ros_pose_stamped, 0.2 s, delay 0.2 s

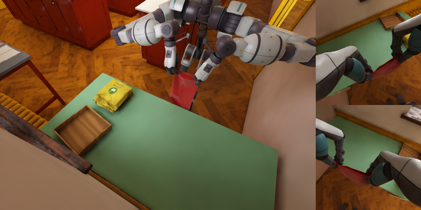R 523 13 315, -35 24 -91, 94 7 -34, 0, tips 22 50 154, 29 68 156, 5 61 155. L 523 151 315, -35 -24 -91, -94 6 34, 0, tips 20 -44 154, 31 -61 154, 6 -61 155. Base. Camera 1228 254 974, -51 -26 -82, -49 87 2
right_pose: {position: {x: 0.5229, y: 0.0128, z: 0.3151}, orientation: {x: -0.681, y: -0.700, z: 0.038, w: 0.212}}
right_gripper: {position: 0.0000}
right_thumb: {thumb_x: 0.0215, thumb_y: 0.0499, thumb_z: 0.1541}
right_index: {index_x: 0.0293, index_y: 0.0678, index_z: 0.1558}
right_middle: {middle_x: 0.0052, middle_y: 0.0612, middle_z: 0.1549}
left_pose: {position: {x: 0.5228, y: 0.1509, z: 0.3152}, orientation: {x: 0.686, y: -0.695, z: -0.038, w: 0.213}}
left_gripper: {position: 0.0000}
left_thumb: {thumb_x: 0.0204, thumb_y: -0.0442, thumb_z: 0.1541}
left_index: {index_x: 0.0311, index_y: -0.0611, index_z: 0.1544}
left_middle: {middle_x: 0.0056, middle_y: -0.0606, middle_z: 0.1546}
base: {forward: 0.0000, left: 0.0000, turn_left: 0.000}

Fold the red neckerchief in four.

right_pose: {position: {x: 0.5543, y: 0.0131, z: 0.3132}, orientation: {x: -0.681, y: -0.705, z: 0.021, w: 0.198}}
right_thumb: {thumb_x: 0.0234, thumb_y: 0.0728, thumb_z: 0.1456}
right_index: {index_x: 0.0289, index_y: 0.0510, index_z: 0.1492}
right_middle: {middle_x: 0.0066, middle_y: 0.0536, middle_z: 0.1513}
left_pose: {position: {x: 0.5545, y: 0.1508, z: 0.3136}, orientation: {x: 0.687, y: -0.700, z: -0.024, w: 0.196}}
left_gripper: {position: 0.0005}
left_thumb: {thumb_x: 0.0232, thumb_y: -0.0683, thumb_z: 0.1456}
left_index: {index_x: 0.0291, index_y: -0.0477, index_z: 0.1489}
left_middle: {middle_x: 0.0063, middle_y: -0.0544, middle_z: 0.1514}
base: {forward: 0.0000, left: -0.0001, turn_left: 0.000}
